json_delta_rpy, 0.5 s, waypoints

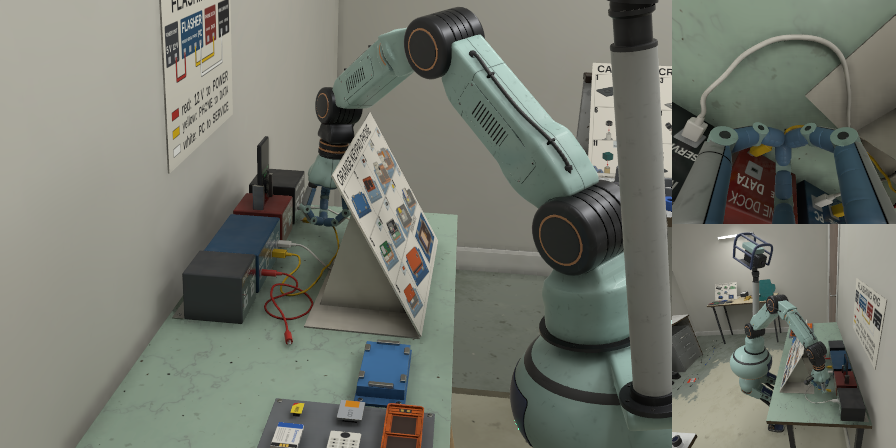R 419 -404 825, 10 2 -99, -19 98 0, 1, tips 0 -8 133, 7 6 133, -7 3 134. Base. Camera 179 1260 1472, 12 -93 -36, -99 -14 2

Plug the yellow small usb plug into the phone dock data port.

{"arm": {"thumb": {"thumb_x": 0.0, "thumb_y": 11.1, "thumb_z": -8.0}, "index": {"index_x": -12.0, "index_y": -9.0, "index_z": -11.0}, "middle": {"middle_x": 15.0, "middle_y": -7.9, "middle_z": -12.0}}}
